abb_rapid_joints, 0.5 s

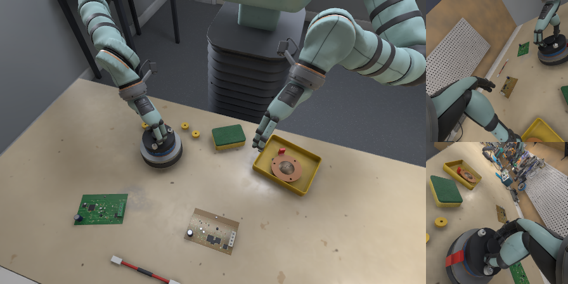R joints 56 53 -56 94 89 -56 7, 539 -150 849, 1 0 -100, 59 81 0, 31, tips 13 18 104, 18 62 105, 4 61 105. L joints 51 44 -33 115 75 -102 69, 514 131 953, 1 0 -100, -93 35 -1, 81, tips 13 16 100, 18 -95 101, 3 -95 102. Torso joints 242. Base. Camera 851 103 1353, -54 -17 -82, -32 95 2
T_ROB_R: MoveAbsJ [56.2,53.5,-55.8,93.7,89.2,-56.4,6.6], vmax, fine, tool0;
T_ROB_R: g_MoveTo 30.9;
T_ROB_R: Set_thumb [12.8,18.4,104.4];
T_ROB_R: Set_index [18.0,62.4,105.3];
T_ROB_R: Set_middle [3.5,61.4,104.9];
T_ROB_L: MoveAbsJ [50.9,44.2,-33.5,114.8,75.4,-102.4,69.5], vmax, fine, tool0;
T_ROB_L: g_MoveTo 80.6;
T_ROB_L: Set_thumb [12.8,16.3,99.6];
T_ROB_L: Set_index [17.9,-95.1,100.9];
T_ROB_L: Set_middle [3.1,-95.3,101.9];
Set_torso [242.3];
Set_base [0.0,0.0,0.0];

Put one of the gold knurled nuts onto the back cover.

T_ROB_R: MoveAbsJ [57.1,54.2,-55.7,94.7,89.6,-57.3,8.4], vmax, fine, tool0;
T_ROB_R: g_MoveTo 34.2;
T_ROB_R: Set_thumb [12.8,15.8,104.4];
T_ROB_R: Set_index [18.0,62.5,105.3];
T_ROB_R: Set_middle [3.6,62.6,104.9];
T_ROB_L: g_MoveTo 80.5;
T_ROB_L: Set_thumb [12.7,16.3,99.6];
T_ROB_L: Set_index [17.8,-95.7,100.3];
T_ROB_L: Set_middle [3.1,-95.4,101.9];
Set_base [0.1,0.1,0.0];
